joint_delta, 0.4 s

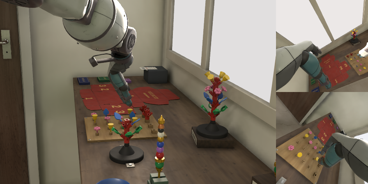R joints 103 40 -110 97 -84 33 128, 719 -67 111, 34 -6 -94, -8 99 -9, 5, tips 21 40 153, 24 76 155, 8 54 93. L joints 90 52 -37 121 67 -110 51, 611 251 538, 0 0 -100, -100 0 0, 119, tips 22 14 152, 30 -130 154, 6 -130 154. Torso joints 529. Camera 481 -1182 463, 23 93 -27, 97 -24 2

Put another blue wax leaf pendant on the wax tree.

R451465507457427374664499t500500500i500500500m500500500 L499500500500500500500500
